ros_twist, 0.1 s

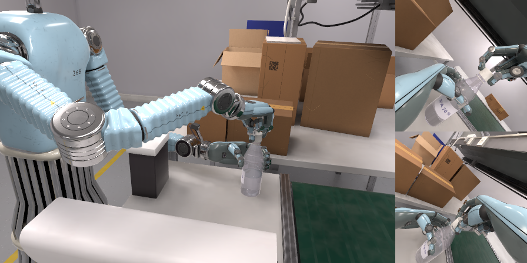R 651 63 199, 13 11 -99, 54 82 16, 23, tips 16 71 126, 26 111 127, 6 111 128, -10 64 58, -22 63 51. L 654 67 110, 48 -88 0, -88 -48 0, 62, tips 16 -43 128, 25 -122 128, 6 -122 128, -11 -123 122, -27 -121 107. Camera 658 -730 542, -20 90 -40, 97 23 2

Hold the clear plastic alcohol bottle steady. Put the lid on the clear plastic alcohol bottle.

right_twist: {linear: {x: -0.008, y: 0.016, z: -0.010}, angular: {x: 0.02, y: -0.03, z: -1.11}}
right_gripper: {position: 0.008}
right_thumb: {thumb_x: 0.000, thumb_y: 0.000, thumb_z: 0.000}
right_index: {index_x: 0.000, index_y: 0.000, index_z: 0.000}
right_middle: {middle_x: 0.000, middle_y: 0.000, middle_z: 0.000}
right_ring: {ring_x: 0.000, ring_y: 0.000, ring_z: 0.000}
right_little: {little_x: 0.000, little_y: 0.000, little_z: 0.000}
left_twist: {linear: {x: 0.000, y: 0.001, z: 0.000}, angular: {x: 0.00, y: 0.00, z: 0.00}}
left_gripper: {position: 0.047}
left_thumb: {thumb_x: 0.000, thumb_y: 0.000, thumb_z: 0.000}
left_index: {index_x: 0.000, index_y: 0.000, index_z: 0.000}
left_middle: {middle_x: 0.000, middle_y: 0.000, middle_z: 0.000}
left_ring: {ring_x: 0.000, ring_y: 0.000, ring_z: 0.000}
left_little: {little_x: 0.000, little_y: 0.000, little_z: 0.000}
